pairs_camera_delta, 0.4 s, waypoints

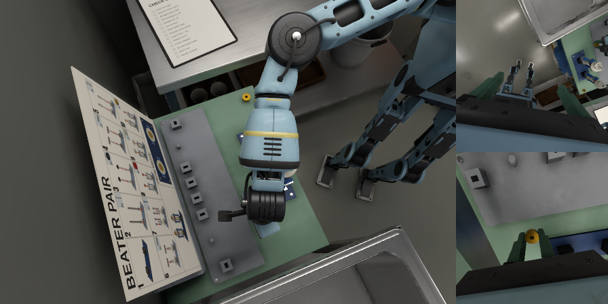R 76 174 764, 1 34 94, -39 -86 32, 25. L 488 27 380, 2 34 94, -94 -32 13, 110. Base. Camera 1629, -1 -34 -94

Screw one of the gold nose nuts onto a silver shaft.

R: position x=-8 y=-120 z=-93 rotation rx=-0.1 ry=-6.7 rz=-19.3 grip=-25 | L: position x=+0 y=+0 z=+0 | base forward=+0 left=+0 turn_left=+0.0
